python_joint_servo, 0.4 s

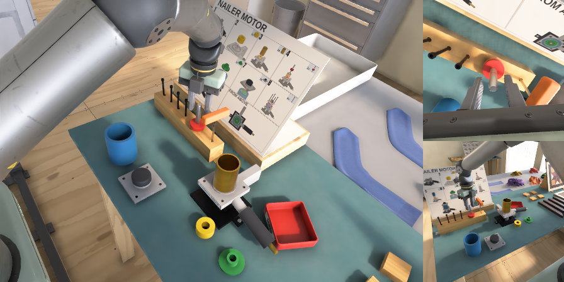R joints 8 52 38 83 -34 58 8, 617 159 947, -2 0 -100, 50 -87 -1, 34. Torso joints 574. Camera 200 -342 1474, 49 51 -71, 78 -62 9
arm.servo_j([0.144, 0.899, 0.665, 1.453, -0.601, 1.017, 0.142])
arm.gripper.move(0.034)
torso.move(0.574)

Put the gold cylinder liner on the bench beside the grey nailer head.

arm.servo_j([0.152, 0.857, 0.681, 1.439, -0.571, 1.067, 0.123])
